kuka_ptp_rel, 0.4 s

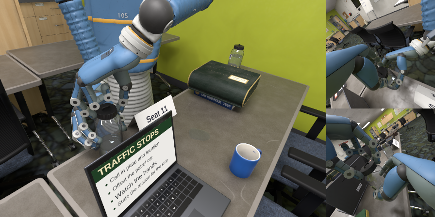R joints 103 -10 18 94 16 65 55, 828 -7 96, 66 61 -43, 68 -73 1, 77, tips 29 22 198, 36 124 200, 7 126 199, -23 122 194. L joints 91 11 80 46 -52 -61 -58, 828 -5 201, -1 0 -100, -13 99 0, 55, tips 34 -35 198, 42 -117 200, 10 -115 199, -18 -69 90. Torso joints 266. Camera 1342 104 559, -82 11 -57, 9 99 7

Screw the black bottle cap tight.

R: PTP_REL {A1 -0.11, A2 -0.05, A3 0.00, A4 -0.15, A5 0.01, A6 -0.04, A7 -0.03}
R: GRIP(80.1)
R: SET_thumb({thumb_x 2.0, thumb_y -33.6, thumb_z 5.8})
R: SET_index({index_x 0.2, index_y 17.1, index_z 2.0})
R: SET_middle({middle_x -0.1, middle_y 11.9, middle_z 1.6})
R: SET_ring({ring_x -0.8, ring_y 3.3, ring_z 1.0})
L: GRIP(58.4)
L: SET_thumb({thumb_x 11.7, thumb_y 30.3, thumb_z 7.2})
L: SET_index({index_x 0.9, index_y -18.2, index_z 3.1})
L: SET_middle({middle_x -0.8, middle_y -15.7, middle_z 4.2})
